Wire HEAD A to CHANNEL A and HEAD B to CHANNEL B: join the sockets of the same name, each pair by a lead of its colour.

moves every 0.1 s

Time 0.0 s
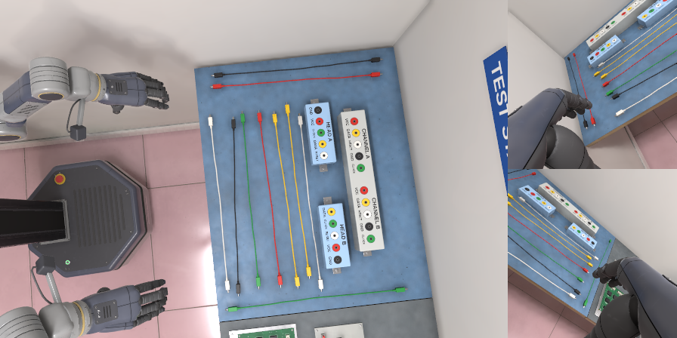C584 R439712210500600500599500514096t515488623i521606624m504606625r487607622l472604602e385703147 L433736313500600500401500486096t515512623i521394624m504394625r487393622l472396602e351737305

R499499500 L499499500
Lm500502500
Li498500500m500519499r500511501l500502501
Li496500500m500544485r500542494l502524507
Li495500500m501556462r502564467l506554496
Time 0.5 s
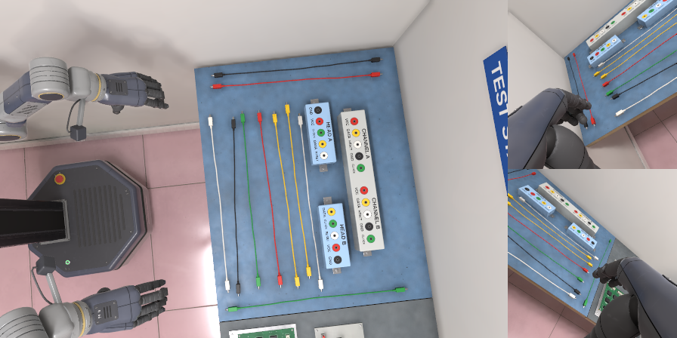C584 R439712210500600500599500514096t515488623i521606624m504606625r487607622l472604602e385703147 L433736313500600500401500486087t515512623i518395624m504426619r487420621l473409608e351737305

Li496500500m502543456r503553448l507562468
Lm502520467r502525452l504540454
Lm501505486l502514464
Lm501502493
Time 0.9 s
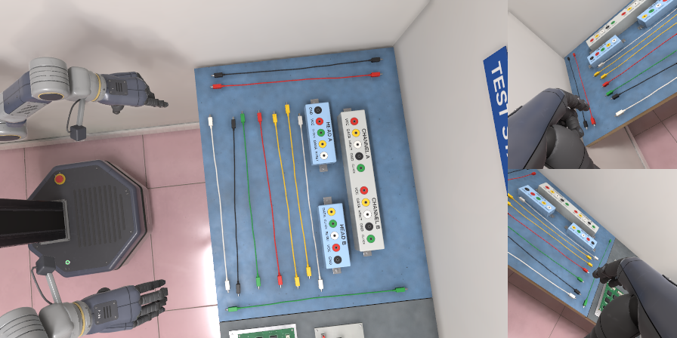C584 R439712210500600500599500514096t515488623i521606624m504606625r487607622l472604602e385703147 L433736313500600500401500486072t515512623i515395624m506457579r490460568l478462565e351737305

Lm500500495r500500498l501500497
Rm500498500 Lr500500499l501500498
Ri498500500m500481499r500489501l500498501 Ll501500498
Ri496500500m500456485r500458494l502476507
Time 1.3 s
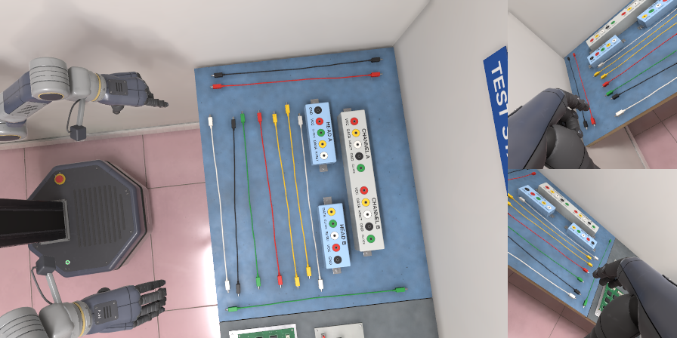C584 R439712210500600500599500514096t515488623i520606624m504595625r487601622l472603603e385703147 L433736313500600500401500486072t515512623i515395624m506457574r490460566l479462562e351737305

Ri495500500m502444462r502436467l506446496 Ll500500498
Ri496500500m502457456r503447447l507438468
Rm502480467r502475452l504460454
Ll500499499
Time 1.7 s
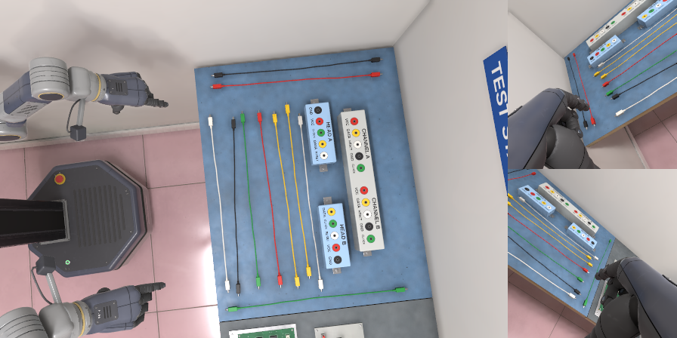C584 R439712210500600500599500514072t515488623i516605624m506544580r490540571l478538570e385703147 L433736313500600500401500486072t515512623i515395624m506457574r490460566l479462561e351737305

Rm500498493l501500485
Rt500501500i500497501m500500495r500500497l501500494 Lt500499500i500503501
R498501502498500497500t500509501i500486501l501500496 L497497499502500498500t500491502i500514502
R499504504495500494500t500512501i500484501 L495492498506500495500t500489501i500516501
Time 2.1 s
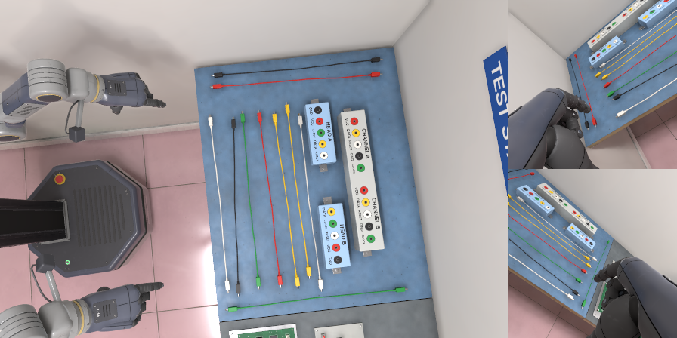C584 R440712211503600498599497514062t515493624i515596626m506543574r490540566l479539560e385703147 L433735313502600503401502486063t515508624i515403626m506457574r490460566l478461560e350737305

R499506505493500491500t500515501i500486500 L494489496509499493500t500485501i500514500
R498507506492501489500t500513500i500488500 L494488496511499492500t500488500i500510500
R498507506492501489500t500513500i500487500 L493489496512499492500t500489500i500513500
R499507506491501489500t500513500i500487500 L494489496511498491500t500488500i500513500
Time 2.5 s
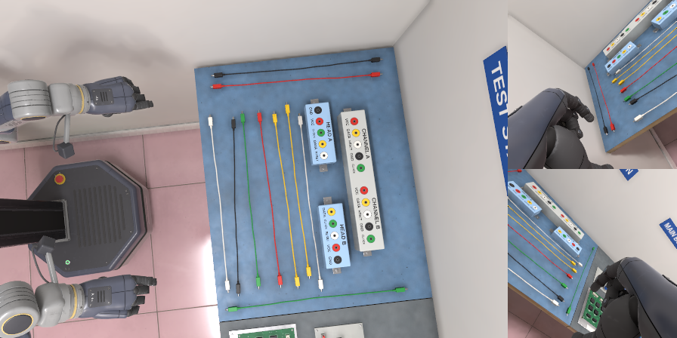C584 R440715212519597486598483514037t515509624i515580625m506543574r490540566l479539560e385705148 L431730311514597519402517486040t515493625i515420626m506457574r490460566l478461560e345739303

R499507505491502488500t500512500i500488500 L494489496511498491500t500488500i500512500
R499507505492502488500t500510500i500489500 L494489496511498492500t500490500i500512500
R499507506492503489500t500509500i500496500 L494489496511497492500t500491500i500505500
R499507506492503489500t500509500i500496500e509498507 L494489495511497491500t500491500i500505500
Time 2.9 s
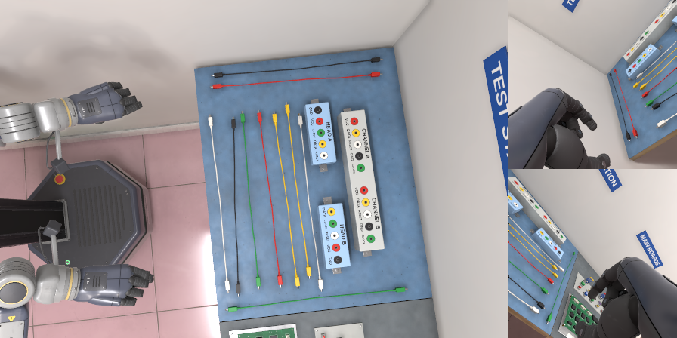C584 R441719214534590473594468513020t515521624i516569625m506543574r490540566l479539560e386705150 L429725310525590536406532486022t515480625i516431625m506457574r490460566l478461560e338740302

R500507505492503489500t500503499i500494499 L494489495510497491500t500497500i500501500
R500507505493503490500t502520495i503476493m500500498r500501498l500500498 L494489496509497493500t501488497i502517496m500500499r500500498l501500499
R499505504496502493500t500502500i500499500m500500501r500500501l501500500 L496492498506498495500t500497500i500502500m500500501r501500500l501500500
Rt501519495i502485495m500500499r500500499l500500499 L498497499t501487497i501512497m500500499r500500499l500500499
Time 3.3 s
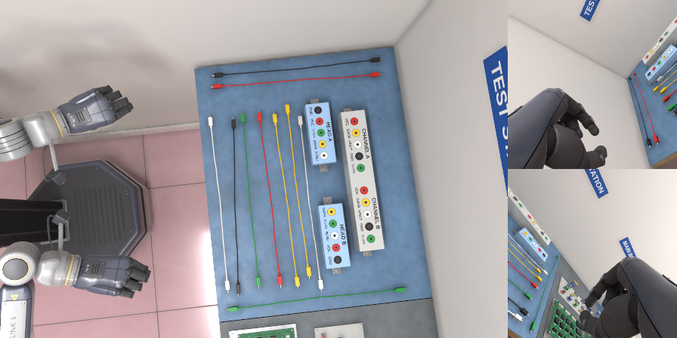C584 R441721216544582464590457513002t516533623i517557623m506543574r490540565l479539559e389705154 L428721309532582547410542487009t516472624i516439624m506457574r490460566l479461559e333741301

Rt499494502i498512503m500500501r500500501l500500501 Lt502472490i503523489m500500497r500500497l500500498
Rr500500501 Lt500497499i500502499m500499500r499500500l500500499
Rm500500501 Lt499509503i497487504m500500501r500500501l500500501
Li497485505
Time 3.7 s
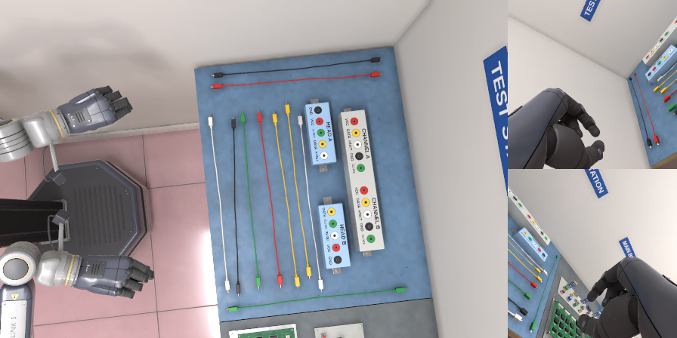C584 R441721215544582464590458513010t515529624i516565625m506543574r490540566l478539560e389705154 L428721309532582547410542487005t516467623i516440624m506456574r490460565l478461559e333741301

Li498491502m500500501
R498498501 L498499501i499497500
hold
L498500501
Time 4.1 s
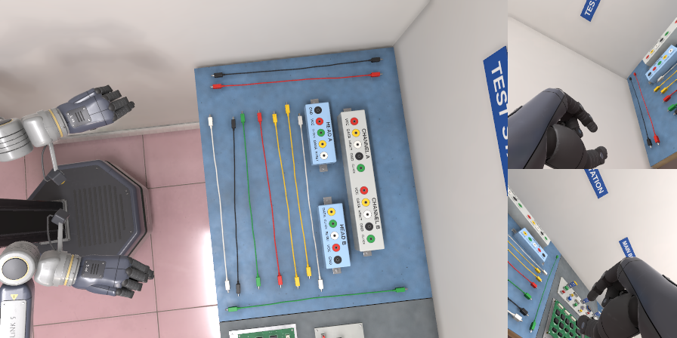C584 R441721216544582464590458513011t515528624i516566625m506543574r490540566l478539560e389705154 L428721309532582547410542487012t515472624i515435625m506456574r490460566l478461560e333741301

hold
hold
hold
Re490516506
Re480532512
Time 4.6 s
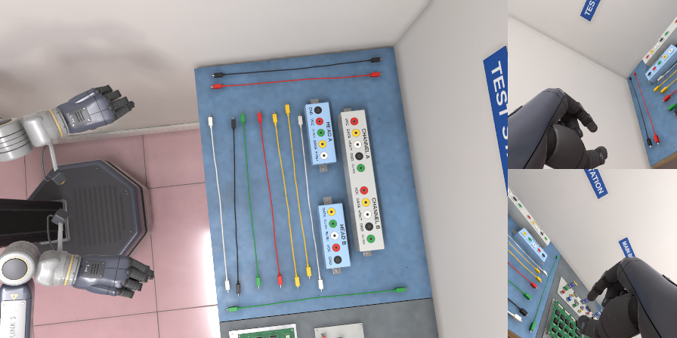C584 R441720216544582464590458513011t515528624i516566625m506543574r490540566l478539560e388708155 L428721309532582547410542487012t515472625i515434625m506456574r490460566l478461560e333741301

Re476535515
Re476533517
Re475531520
Re475529522
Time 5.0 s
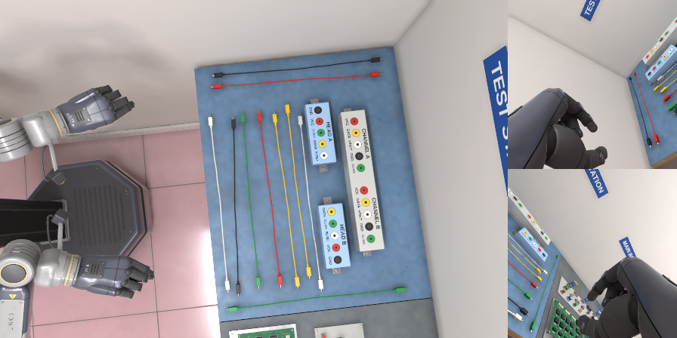C584 R441721216544582464590458513011t515528624i516566625m506543574r490540566l478539560e377723162 L428721309532582547410542487012t515472625i515434625m506456574r490460566l478461560e333741301

Re474526524
Re475523526
Re476520526
Re477517526
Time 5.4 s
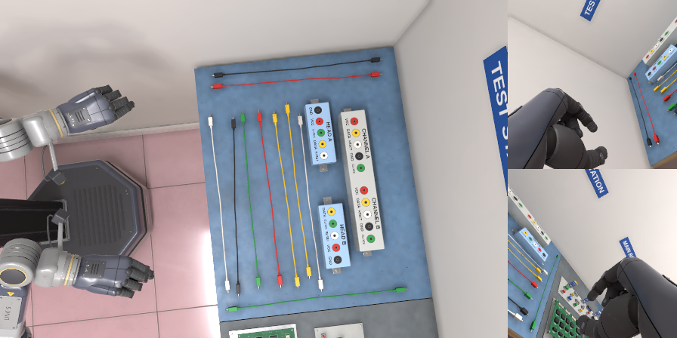C584 R441721216544582464590458513011t515528624i516566625m506543574r490540566l478539560e366734173 L428721309532582547410542487012t515472625i515434625m506456574r490460566l478461560e333741301

Re479513525
Re481510523
Re484508521
hold
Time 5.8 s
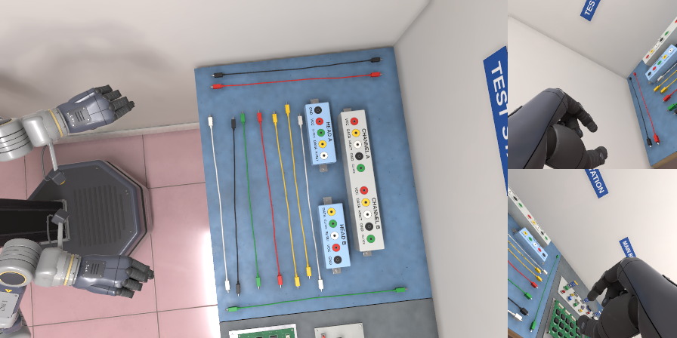C584 R441721216544582464590458513011t515528624i516566625m506543574r490540566l478539560e357739184 L428721309532582547410542487012t515472625i515434625m506456574r490460566l478461560e333741301

hold
Re498500502
hold
hold
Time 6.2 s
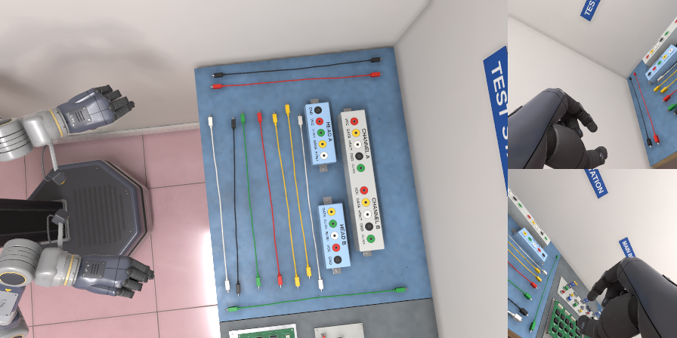C584 R441720216544582464590458513011t515528624i516566625m506543574r490540566l478539560e356739185 L428721309532582547410542487012t515472625i515434625m506456574r490460566l478461560e333741301

hold
R498504500e501504500 L499503500e501504500
R499511500e501512500 L499511500e501512500
R499518500e500518501 L499519500e500518500
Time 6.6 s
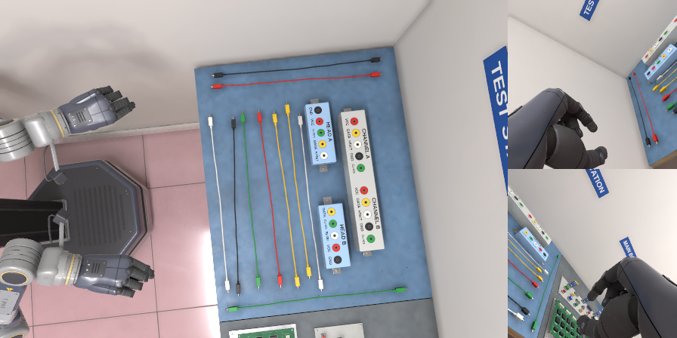C584 R441723216544582464590458513011t515528624i516566625m506543574r490540566l478539560e356741185 L428723309532582547410542487012t515472625i515434625m506456574r490460566l478461560e332743301

R499524500e496521501 L499524500e497521500
R499525500e495522501 L499524500e497521500
R499522500e497521501 L498522500e498521500
R499519500e501520500 L498519500e500520500
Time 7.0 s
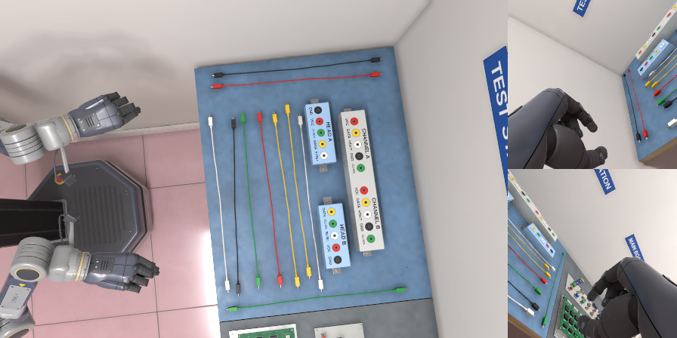C584 R441734216544582464590458513011t515528624i516566625m506543574r490540566l478539560e354751186 L428734309532582547410542487012t515472625i515434625m506456574r490460566l478461560e331753301

R499519500e502519499 L499518500e501520500
R499517500e504519499 L499517500e503520500
R499511499e510517498 L499512500e507519500
hold
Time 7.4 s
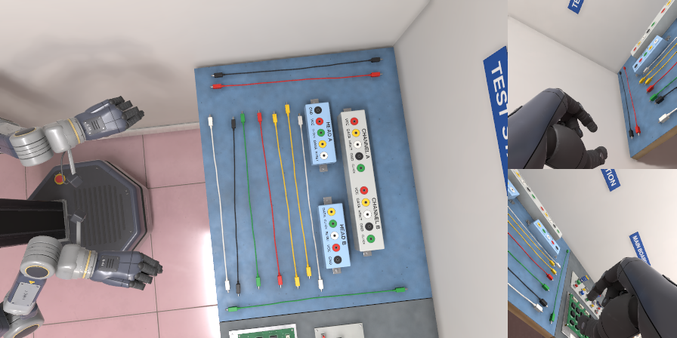C584 R441741216544582464590458513011t515528624i516566625m506543574r490540566l478539560e356760185 L428742309532582547410542487012t515472625i515434625m506456574r490460566l478461560e332762301

hold
R498500500
hold
L499500500
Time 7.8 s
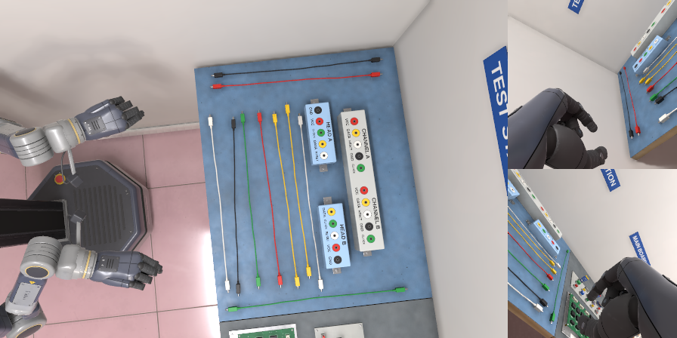C584 R441741216544582464590458513011t515528624i516566625m506543574r490540566l478539560e356760185 L427742309532582547410542487012t515472625i515434625m506456574r490460566l478461560e333762301

B501500500
B505499501
B512497502
R501500500 B521494502
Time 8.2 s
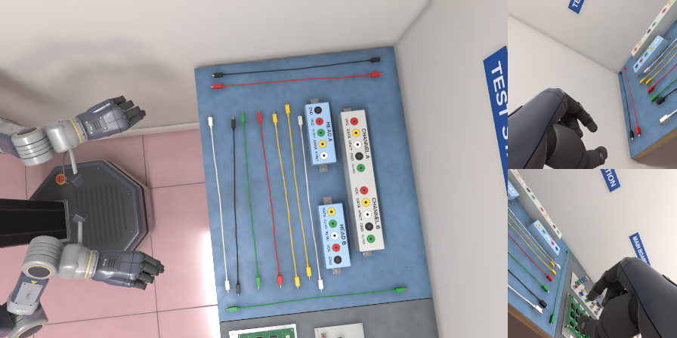C584 R443741216544582464589457514011t515528624i516566625m506543574r490540566l478539560e358760185 L429741309532582547410542487012t515472625i515434625m506456574r490460566l478461560e335762301

B528492503
B535490504
B541489505
B546488506
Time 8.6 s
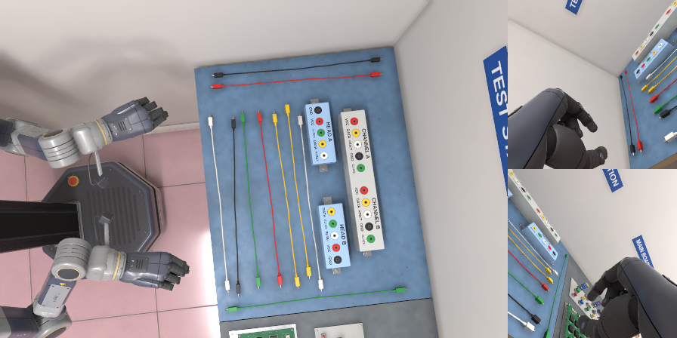C584 R460741215545582465589458515011t515528624i516566625m506543574r490540566l478539560e375760183 L445742309531582547410542486012t515472625i515434625m506456574r490460566l478461560e350762299

B550487507
B554486507
B557485507
B559485507
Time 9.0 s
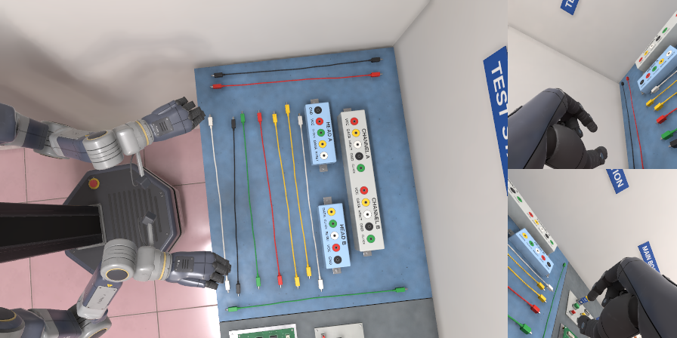C584 R485741216545582466589458517011t515528624i516566625m506543574r490540566l478539560e401760182 L468742309530582548411542484012t515472625i515434625m506456574r490460566l478461560e373762297

B559485508
B558484508
B557485507
B555486506
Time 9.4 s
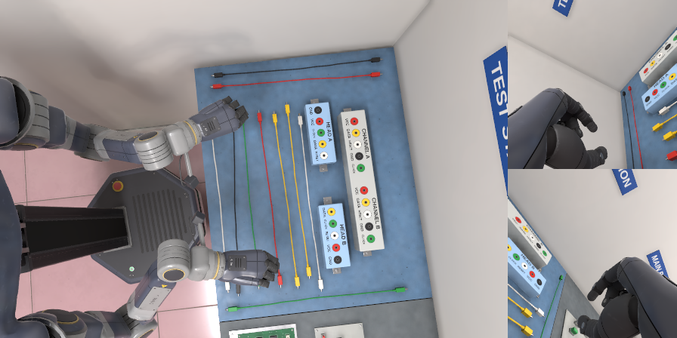C584 R513741217546582467589458519011t515528624i516566625m506543574r490540566l478539560e429760181 L493742310529582549411542482012t515472625i515434625m506456574r490460566l478461560e399762296

B551486506
B546487506
B541489506
B535491505
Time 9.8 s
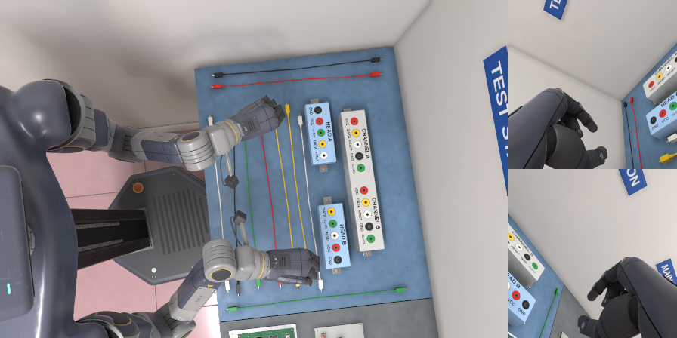C584 R535742218547582468588458520011t515528624i516566625m506543574r490540566l478539560e452760181 L514742310528582549411542480012t515472625i515434625m506456574r490460566l478461560e420762295

B528492504
B521494502
B514497501
B506499501
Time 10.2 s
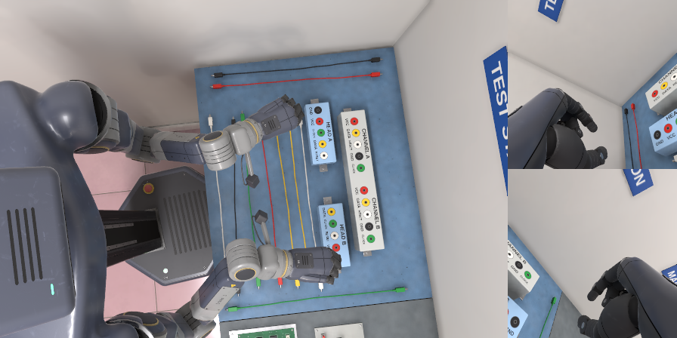C584 R545742219547582468588458521011t515528624i516566625m506543574r490540566l478539560e462760181 L524742311528582549412542479012t515472625i515434625m506456574r490460566l478461560e429762294

hold
hold
hold
hold
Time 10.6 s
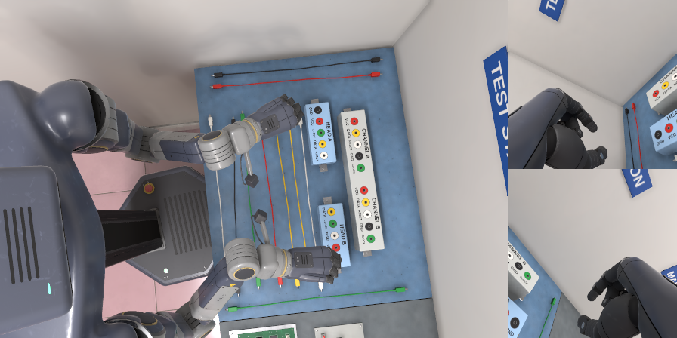C584 R545741219547582468588458521011t515528624i516566625m506543574r490540566l478539560e463760181 L523741311528582549412542479012t515472625i515434625m506456574r490460566l478461560e429762294

hold
hold
R498499500
hold
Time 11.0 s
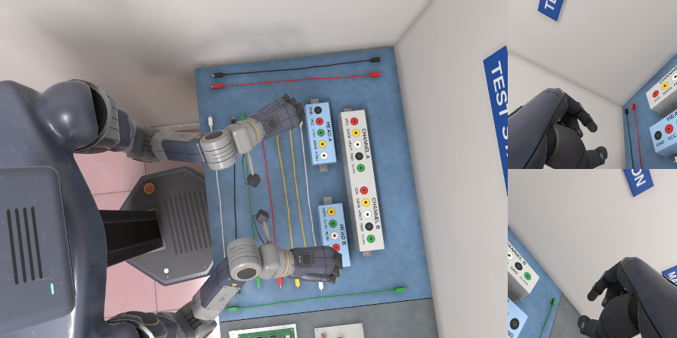C584 R545741219547582468588458521011t515528624i516566625m506543574r490540566l478539560e463760181 L524742311528582549412542479012t515472625i515434625m506456574r490460566l478461560e430762294

hold
R501503493497498502500 L504505503502502503500
R502509487493496503500 L509512505504505505500
R503516484491495504500 L509518506506507507500
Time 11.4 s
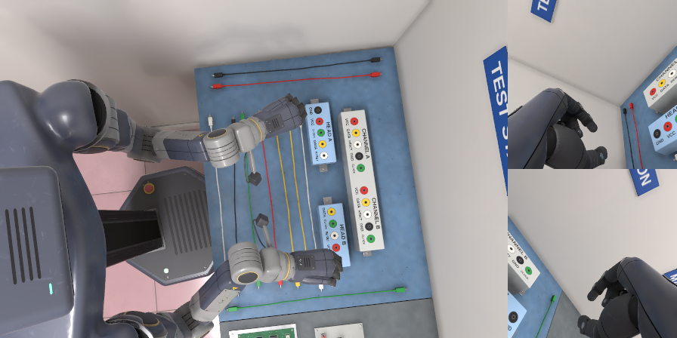C584 R546743216546582465588461526011t515528624i516566625m506543574r490540566l478539560e460760181 L526744312526582551409539484012t515472625i515434625m506456574r490460566l478461560e430762295

R502521484490494504500 L508522505507508508500
R502523484490493503500 L508524505508509508500
R502525485490493503500 L507525505509509508500
R502526486489493503500 L506525504509509507500
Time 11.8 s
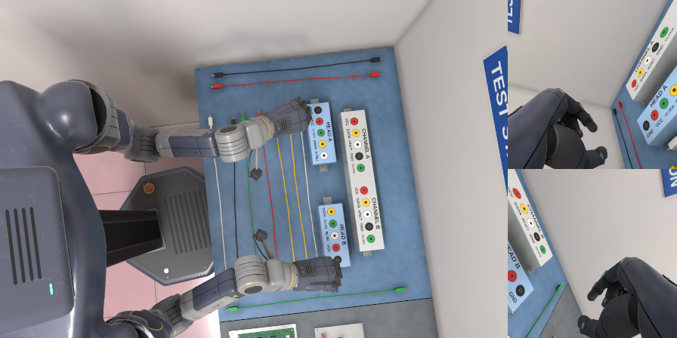C584 R547754209545578457587472540011t515528624i516566625m506543574r490540566l478539560e447762185 L529755315523578558404528500012t515472625i515434625m506456574r490460566l478461560e428762294

R502526486489493503500 L506526504509509506500
R501527487489493502500 L506526503509510506500
R501527488488492501500 L505526503510510506500
R500528490488492501500 L503526503511510506500
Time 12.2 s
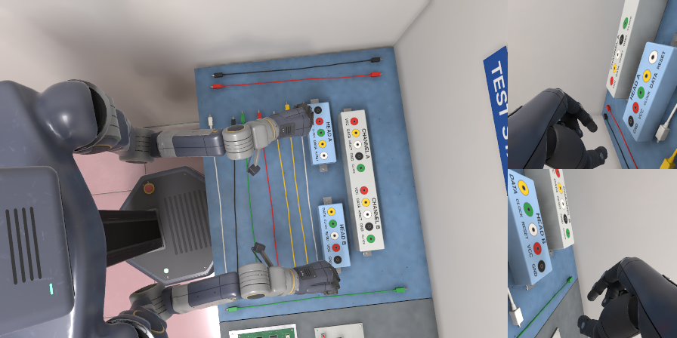C584 R549766203548572449583483554011t515528624i516566625m506543574r490540566l478539560e435761193 L533767317524572565403517518012t515472625i515434625m506456574r490460566l478461560e424762294

R500528491489492501500 L503526502511511505500
R500529493489491500500 L502527501511511504500
R499529494488491500500 L501527501510511504500
R499525496489492500500 L500524501509510503500
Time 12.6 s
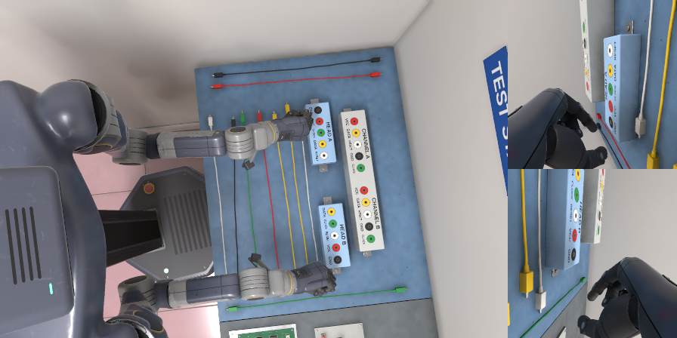C584 R549778199554562444575495566011t515528624i516566625m506543574r490540566l478539560e428760197 L534778318530562572407505535012t515472625i515434625m506456574r490460566l478461560e419762292

R499520498492493499500 L500520500508508502500
R498512499495496499500 L499511499
L499503499501501500500
hold
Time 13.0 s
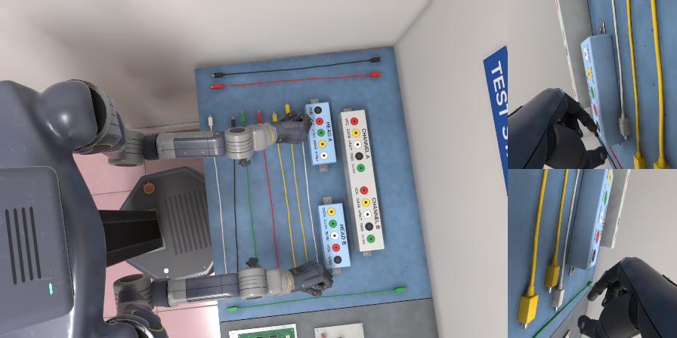C584 R549784199559557442570500571011t515528624i516566625m506543574r490540566l478539560e426759198 L534784318535557574409500542012t515472625i515434625m506456574r490460566l478461560e417762292

hold
hold
L499499500
L499498500
hold
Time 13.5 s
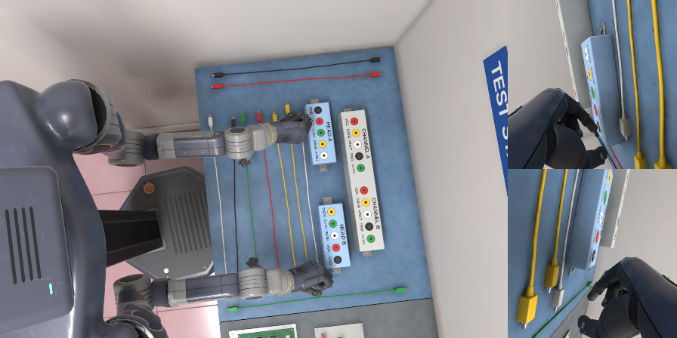C584 R549784199558557442570500571011t515528624i516566625m506543574r490540566l478539560e426759198 L534784318535557574409500542012t515472625i515434625m506456574r490460566l478461560e417762292

L500499499
hold
hold
L499499500
R500497500501502501500 L499497500
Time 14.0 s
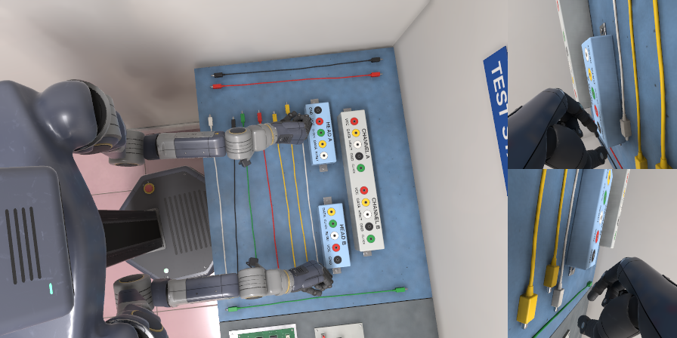C584 R549784199558557442570500571011t515528624i516566625m506543574r490540566l478539560e426759198 L535784318535557574409500542012t515472625i515434625m506456574r490460566l478461560e417762292

R501492501502507502500 L499492500
R502488501502511502500 L499489500
R502487501503514502500 L499488500
R503487502503516502500 L499488500
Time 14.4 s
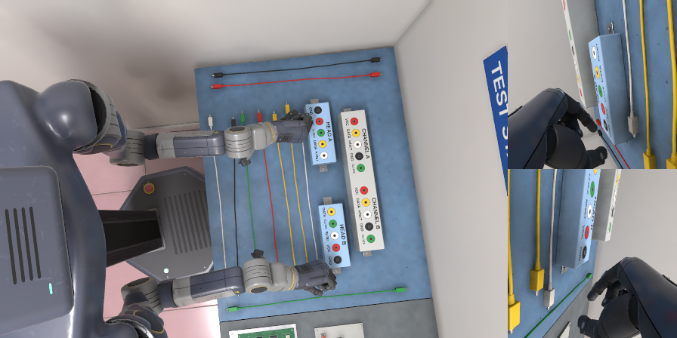C584 R550780199547561436580500560011t515528624i516566625m506543574r490540566l478539560e432761195 L535780318535558574409500542012t515472625i515434625m506456574r490460566l478461560e418762292

R503488502503517502500 L499488499
R503489502504517502500e550501464 L499488499
R504489502504517502500e556496466 L499488500
R504494501504517502500e554492476 L500494500
